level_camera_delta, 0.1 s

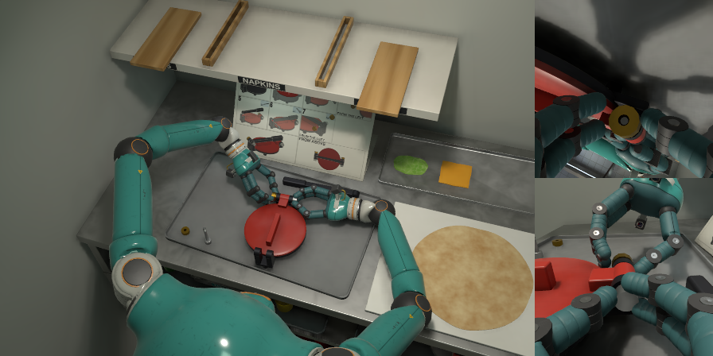R -13 1329 972, -95 10 30, 30 0 95, 6, tips 0 -13 145, 12 6 145, -12 13 146. L -89 1330 997, 57 58 -58, 48 34 81, 26, tips 0 22 145, 12 -21 147, -12 -21 147. Base. Camera 1374, -6 78 62, 100 7 0

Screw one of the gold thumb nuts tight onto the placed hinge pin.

R501500501500500500494t500515493i500502501m500484493 L500502501493500502499t500498500i500502500m500503500 B500500500
